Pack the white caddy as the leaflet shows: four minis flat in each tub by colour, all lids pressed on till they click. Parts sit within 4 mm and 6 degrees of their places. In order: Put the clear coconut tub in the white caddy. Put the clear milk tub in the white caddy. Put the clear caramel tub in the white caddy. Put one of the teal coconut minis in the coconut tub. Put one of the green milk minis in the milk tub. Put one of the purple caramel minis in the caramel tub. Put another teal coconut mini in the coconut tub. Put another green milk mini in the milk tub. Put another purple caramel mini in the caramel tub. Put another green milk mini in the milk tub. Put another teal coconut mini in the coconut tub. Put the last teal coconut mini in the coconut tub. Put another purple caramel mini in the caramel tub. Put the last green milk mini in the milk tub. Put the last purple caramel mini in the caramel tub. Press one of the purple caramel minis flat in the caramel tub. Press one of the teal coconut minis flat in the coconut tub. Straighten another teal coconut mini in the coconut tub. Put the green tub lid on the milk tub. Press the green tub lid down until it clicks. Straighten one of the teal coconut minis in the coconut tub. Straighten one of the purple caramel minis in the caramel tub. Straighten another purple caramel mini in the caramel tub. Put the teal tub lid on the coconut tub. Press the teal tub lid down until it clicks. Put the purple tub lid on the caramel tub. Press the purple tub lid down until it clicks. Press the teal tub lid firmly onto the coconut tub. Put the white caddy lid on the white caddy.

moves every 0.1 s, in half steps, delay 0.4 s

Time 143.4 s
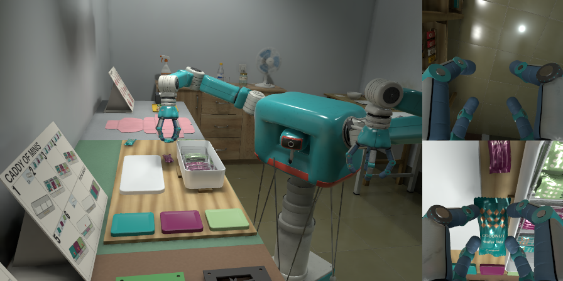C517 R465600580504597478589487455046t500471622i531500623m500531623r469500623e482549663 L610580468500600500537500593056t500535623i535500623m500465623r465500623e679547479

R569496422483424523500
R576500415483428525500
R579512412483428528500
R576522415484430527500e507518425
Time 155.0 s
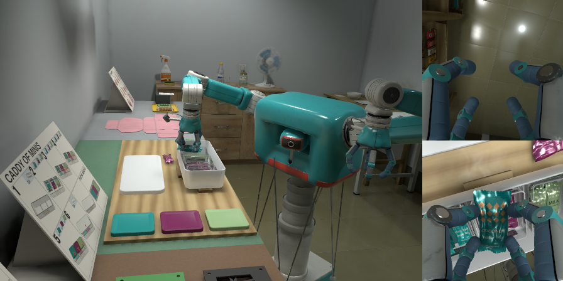C517 R488601557496597523570486570046t500471622i531500623m500530622r468500623e487549621 L610580468500600500537500593056t500535623i535500623m500465623r465500623e679547479

R506506497500500500500
hold
hold
R500498500
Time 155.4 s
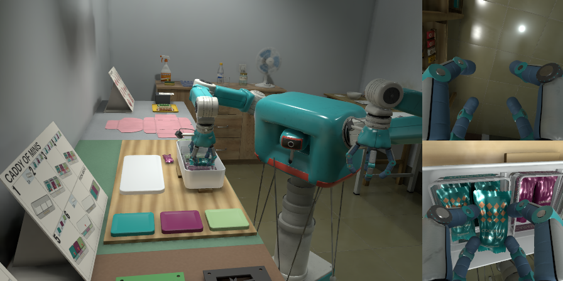C517 R499609545495597525557482580046t500471622i531500623m500530622r468500623e495555604 L610580468500600500537500593056t500535623i535500623m500465623r465500623e679547479

hold
R499500501500498500500
R496502504500496500500
R494508503e499500501
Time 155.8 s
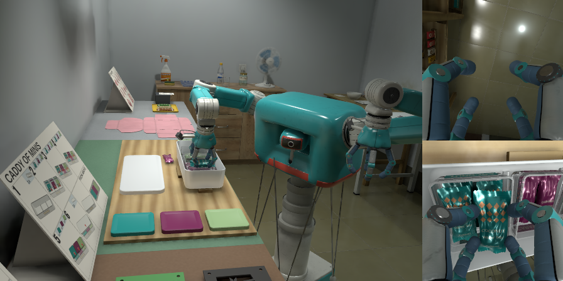C517 R499609545495597525558482580046t500471622i531500623m500530622r468500623e496556604 L610580468500600500537500593056t500535623i535500623m500465623r465500623e679547479

R497518503e499502501
R501520501
R501518501
R501510501
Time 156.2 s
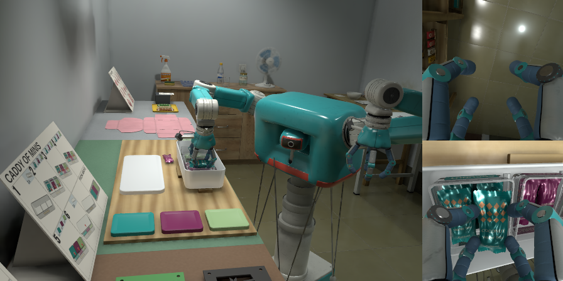C517 R498610545495597525556482581046t500471622i531500623m500530622r468500623e495556604 L610580468500600500537500593056t500535623i535500623m500465623r465500623e679547479

hold
hold
Ri489500497m500490497r511500497
R500498500t500504499i492500498m500493498r508500498
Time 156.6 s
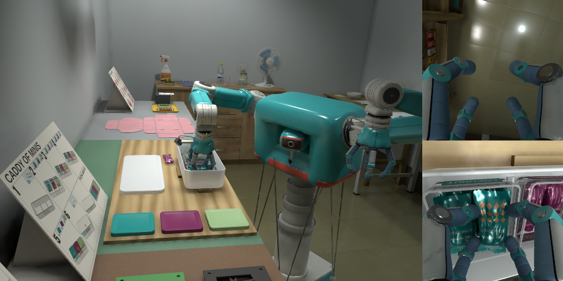C517 R498614545495597525556482581046t500471622i531500623m500530622r468500623e495557604 L610580468500600500537500593056t500535623i535500623m500465623r465500623e679547479

Rt500499500i499500499m500499500r502500499
Rt500495500i503500500m500504500r497500500
Rt500494501i504500501m500505501
Rm500505501r496500501
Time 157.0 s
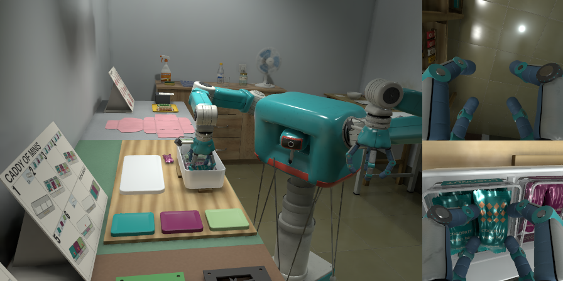C517 R498615545495597525556482581046t500471622i531500623m500530622r468500623e495558604 L610580468500600500537500593056t500535623i535500623m500465623r465500623e679547479

R501496501
R501482501i501500500m500501500
R501468501t500501500r497500501
R501460501r499500500
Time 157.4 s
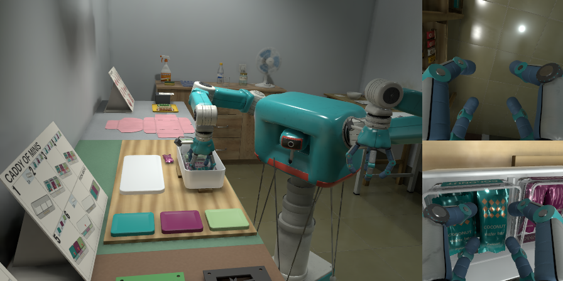C517 R498615545495597525556482581054t500466623i534500623m500533623r467500623e495558604 L610580468500600500537500593056t500535623i535500623m500465623r465500623e679547479

R501460501r501500500
R501474501
hold
hold
